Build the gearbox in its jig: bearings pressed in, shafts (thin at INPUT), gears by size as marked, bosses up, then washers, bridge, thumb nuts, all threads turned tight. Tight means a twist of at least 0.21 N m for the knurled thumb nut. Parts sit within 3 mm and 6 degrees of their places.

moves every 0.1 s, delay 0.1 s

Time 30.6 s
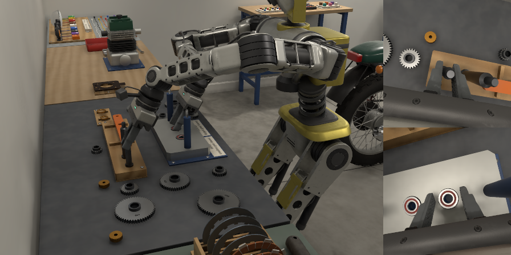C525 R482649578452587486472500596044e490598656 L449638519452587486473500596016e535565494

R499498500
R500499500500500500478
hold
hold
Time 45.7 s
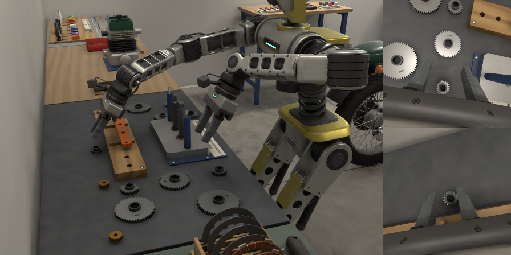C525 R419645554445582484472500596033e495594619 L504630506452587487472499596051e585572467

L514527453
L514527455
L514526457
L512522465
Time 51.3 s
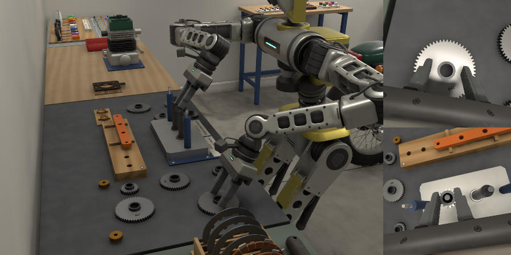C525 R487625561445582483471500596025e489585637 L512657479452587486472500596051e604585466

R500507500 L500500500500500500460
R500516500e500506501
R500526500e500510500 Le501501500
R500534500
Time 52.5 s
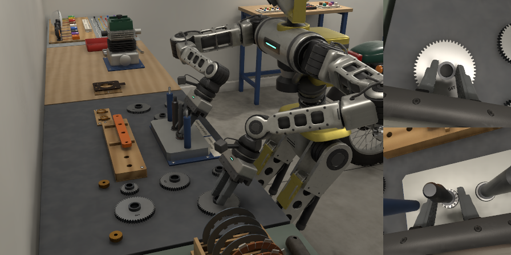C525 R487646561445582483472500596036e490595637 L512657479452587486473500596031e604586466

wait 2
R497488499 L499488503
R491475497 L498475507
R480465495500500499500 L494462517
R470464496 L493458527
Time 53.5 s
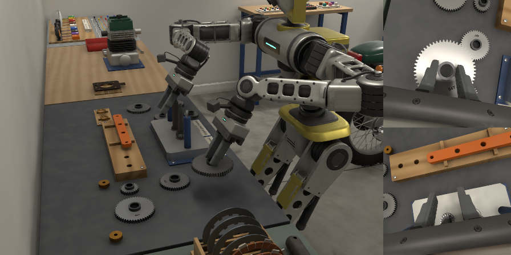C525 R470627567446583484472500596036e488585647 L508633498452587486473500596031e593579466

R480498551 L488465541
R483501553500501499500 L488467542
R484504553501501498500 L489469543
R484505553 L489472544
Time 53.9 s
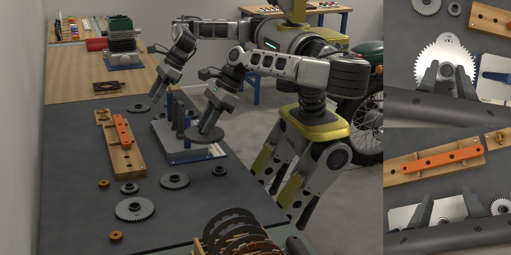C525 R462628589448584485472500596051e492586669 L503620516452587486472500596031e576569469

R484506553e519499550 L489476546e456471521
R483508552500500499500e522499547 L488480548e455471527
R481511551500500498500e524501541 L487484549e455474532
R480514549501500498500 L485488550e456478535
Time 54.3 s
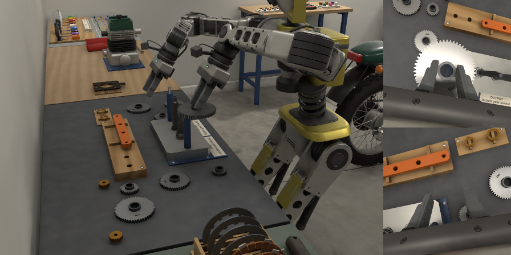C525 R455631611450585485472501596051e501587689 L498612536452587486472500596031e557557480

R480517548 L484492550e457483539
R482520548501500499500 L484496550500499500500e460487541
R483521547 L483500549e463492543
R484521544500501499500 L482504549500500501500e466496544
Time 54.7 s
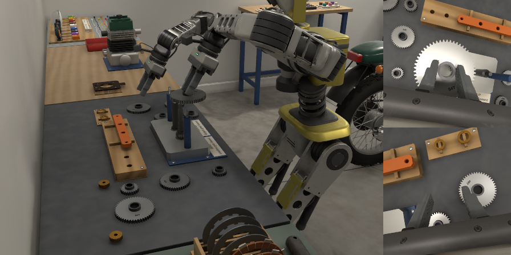C525 R448639631451586486472500596051e512588701 L491610557453587485471500596031e540551498

R487518536 L481509546e470501543
R491514526 L481511542e474505542
R495508513 L484511533e481506533
L489509523e488504523
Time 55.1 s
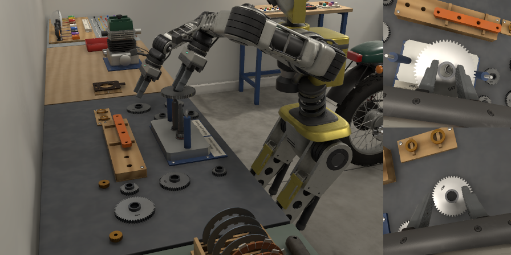C525 R443645643452586486473501596051e517589705 L484615575452587485471500596031e529553515

R500499500 L494505511
hold
hold
hold
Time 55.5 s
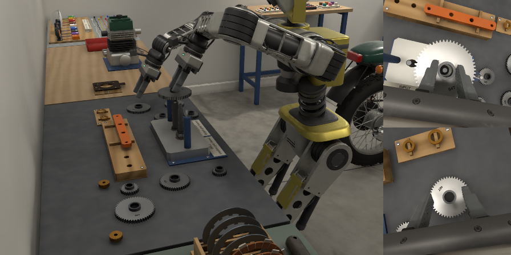C525 R443645643452586486473500596051e517589705 L482617578452587486472500596031e527554518

hold
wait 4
L501504500
L501510500
L502513501
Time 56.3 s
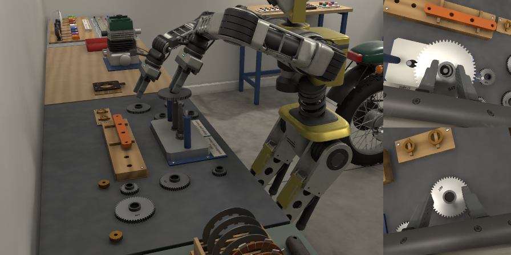C525 R443645643452586486473500596051e517589705 L482619578452587486472500596031e526555518

L501511501
R501500500 L501509500
L501507500
L501505500
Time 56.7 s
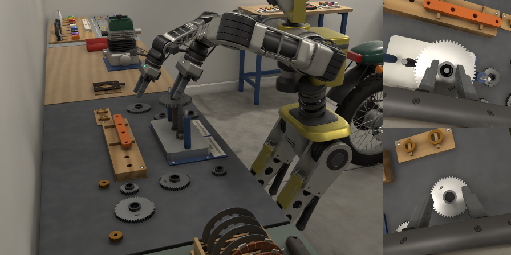C525 R444645643452586486473500596051e517589705 L482624578452587486472500596031e525557518

L501504500
L501504500
R500500500 L501505500
L500514500
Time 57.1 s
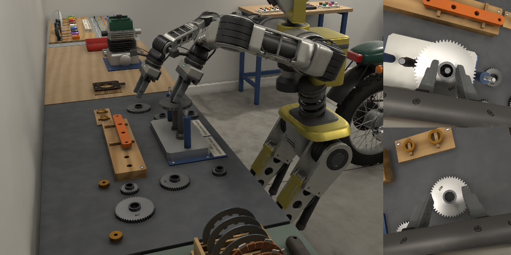C525 R444645643452586486473500596051e517589705 L482627578452587486472500596031e525559519

L500525500
L501533500
L501534500
L501529500
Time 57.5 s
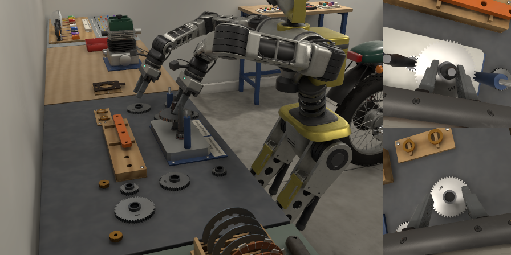C525 R443645643452586486473500596051e517589705 L482640578452587486472500596031e522566520

L501520500e496511505
L501510500e498505504
L500505500500500500510e499501503
L500501500
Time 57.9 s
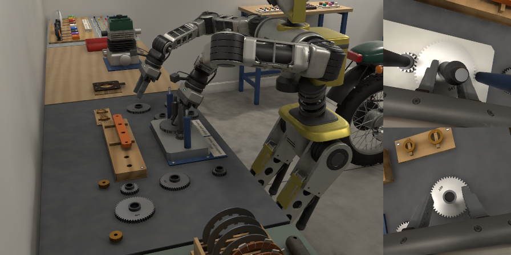C525 R444645643452586486473500596051e517589705 L482647578452587486472500596039e521569521

hold
hold
hold
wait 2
L497488499
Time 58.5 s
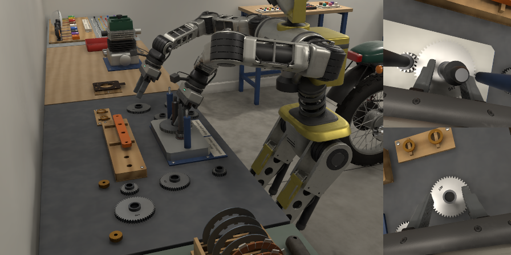C525 R444645643452586486473500596051e517589705 L482647578452587486472500596041e521569521

L492475498
L482467493
L473467487
L471474476
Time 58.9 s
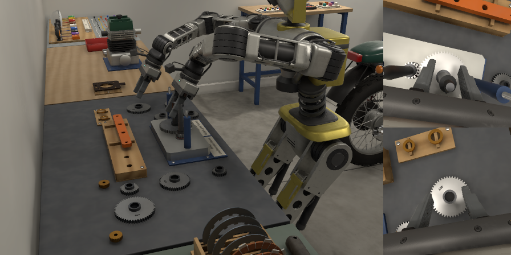C525 R444645643452586486473500596051e517589705 L475635575452587486472500596041e523564518

L476484467
L483494457
L489501450500500500510e517500466
L493505447e520502464
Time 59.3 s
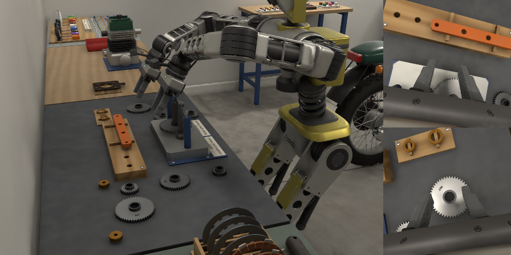C525 R444645643452586486473500596051e517589705 L467631558452587486472500596043e528563506

L494506447e521504466
L496509448e521507468
L496510448e522508470
L496511448e522508473
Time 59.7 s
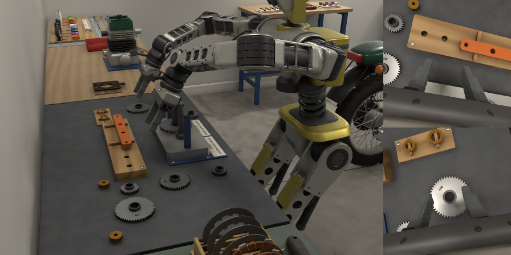C525 R444645643452586486473500596051e517589705 L465634536452587486472500596051e537566492

L496511448
L496510448
L496510448
L496511448500501500500
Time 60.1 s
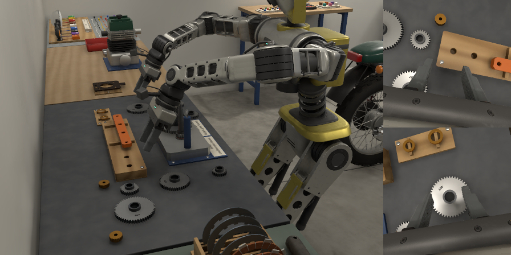C525 R444645643452586486473500596051e517589705 L463639514452587486472500596051e546570483

L496510448e517508486
L495509448e514508489
L495508448e512508491
L496508448e509508493
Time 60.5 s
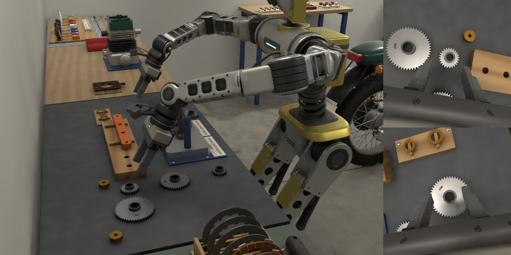C525 R444645643452586486473500596051e517589705 L460643492452587487473500596051e552574477

L497507451
L498506460
L499503471
L500501485
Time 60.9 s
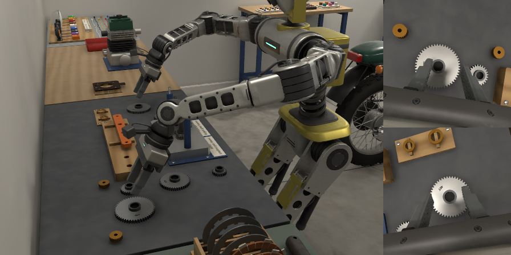C525 R444645643452586486473500596051e517589705 L459645474452587487473500596051e554577475

hold
hold
hold
hold
L499501501
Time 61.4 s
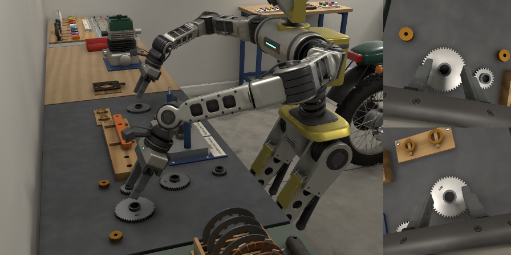C525 R444645643452586486473500596051e517589705 L459645473452587486473500596051e555577475

hold
hold
hold
L501511500
L501521500
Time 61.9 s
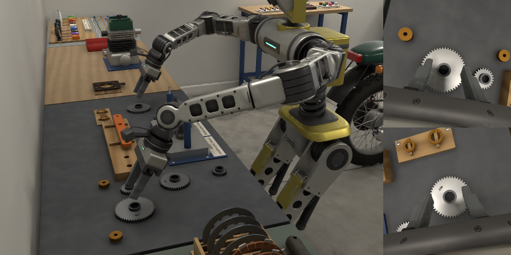C525 R444645643452586486473500596051e517589705 L459646473452587486473500596051e554578476

L500525499
L499521499
L500514500
L500508500
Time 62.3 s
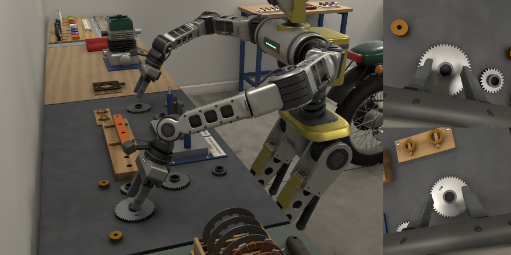C525 R444645643452586486473500596051e517589705 L459656473452587486473500596051e552582476

hold
hold
L500500501500500500460
L500500501500500500460
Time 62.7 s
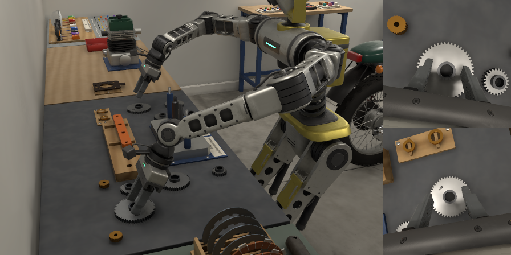C525 R444645643452586486473500596051e517589705 L459657473452587486473500596051e552583476

L500500500500500500460
L500500500500500500490
L500500500500500500490
L500500500500500500490
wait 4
L501488503
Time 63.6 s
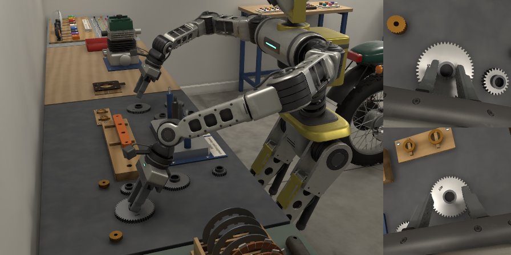C525 R444645643452586486473500596051e517589705 L459657473452587486473500596031e552583476

L502477508
L502466520
L505464533
L507467542e503479501
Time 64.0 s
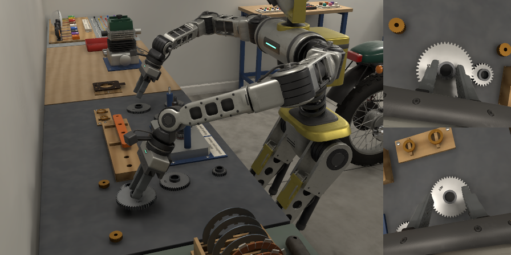C525 R443645643452586486473500596051e517589705 L461646481453587486472500596031e555577475

L508473546e498480504
L508477548
L508478548
L509479548
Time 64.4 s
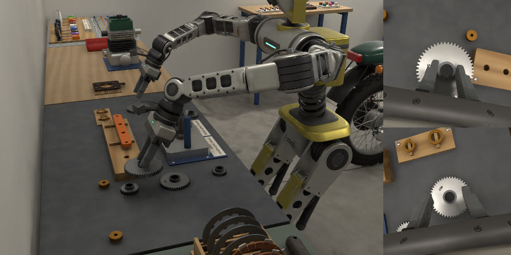C525 R443645643452586486473500596051e517589705 L464636501452587486472500596031e553570477

L509479549
L509480549
L508480549e485483516
L507480548e483482519
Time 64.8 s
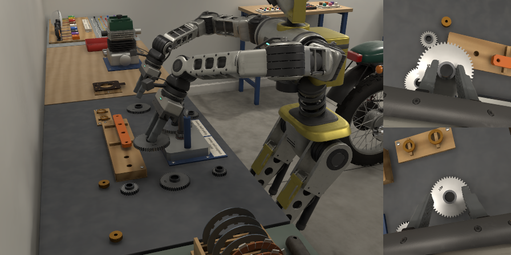C525 R443645643452586486473500596051e517589705 L468629521452587486472500596031e548564483

L506479548e482483522
L506478548e481484525
L505479548e481485527
L505480549e481485529
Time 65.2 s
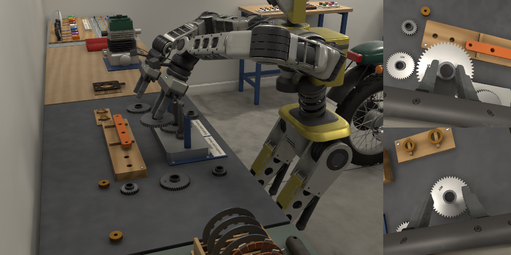C525 R443645643452586486473500596051e516589705 L471620542452587486472500596031e540557493

L506482549e482486531
L508485550e483487533
L510489550500499501500
L514495547
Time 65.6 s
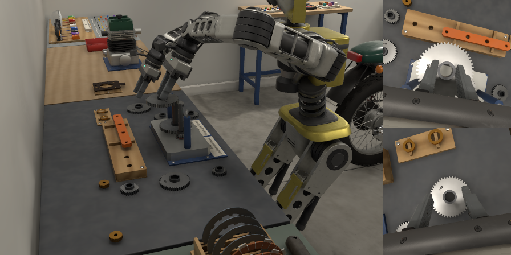C525 R443645643452586486473500596051e516589705 L475614563452587486472500596031e533552507

L518501544
L517505534
L514507523
L508504511
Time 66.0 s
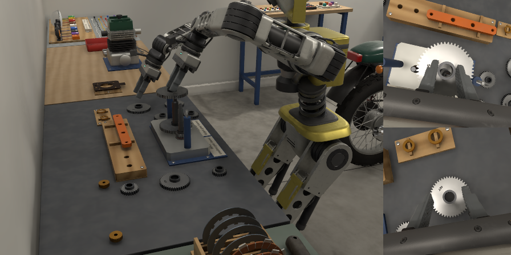C525 R443645643452586486473500596051e517589705 L482617577452586485471500596031e528551518

hold
L500498500
hold
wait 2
L501505500
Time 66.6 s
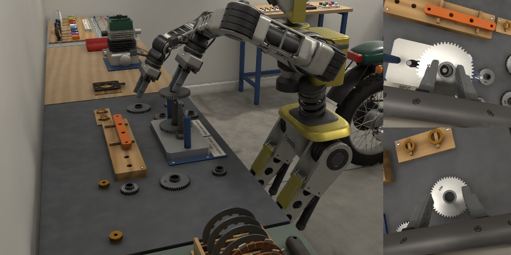C525 R443645643452586486473500596051e517589705 L482617578452587486472500596031e528551519

L502511500
L502514500
L501511500
L501509500
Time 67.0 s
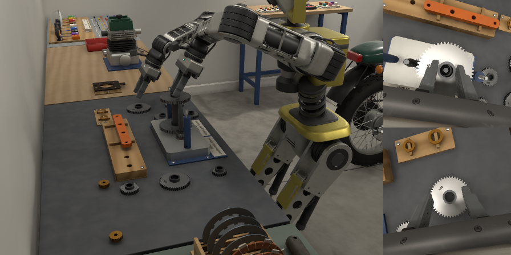C525 R443645643452586486473500596051e517589705 L482622578452587486472500596031e527554519

L501507500
L500506500
L500505501
L500503501
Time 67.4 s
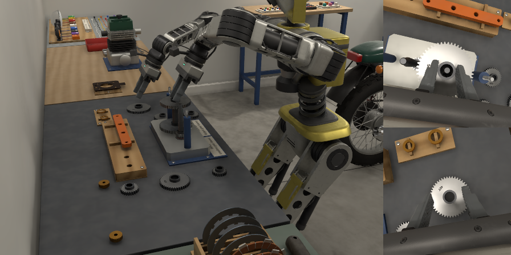C525 R443645643452586486473500596051e517589705 L482626578452587486472500596031e526555520

L501504500
L501512500e498503502
L501522500e495509505
L501525500e494512504
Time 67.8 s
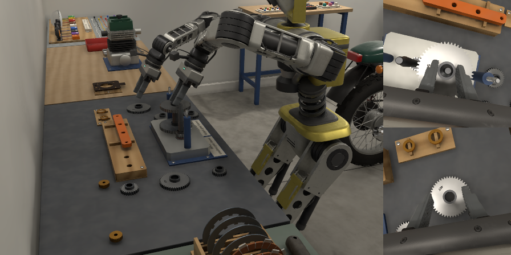C525 R443645643452586486473500596051e517589705 L482632578452587485471500596031e524558521

L501525500e494513504
L501521500e495512503
L501516501e496509503
L501508501e498505502
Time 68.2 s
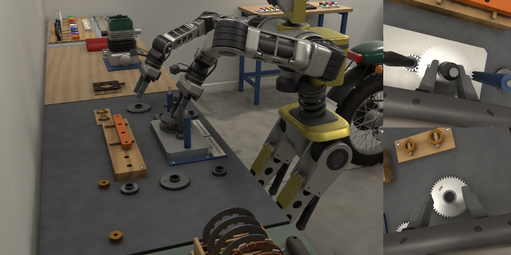C525 R443645643452586486473500596051e517589705 L482641578452586486472500596031e522563522

L500504500500500500510e499502501
hold
hold
L501501500
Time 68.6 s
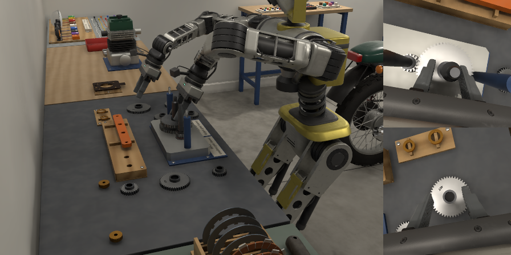C525 R444645643452586486473500596051e517589705 L482642578452586486472500596041e522563523

hold
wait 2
L505489501500499499500
L511479502500497499500
L521478500500492500500
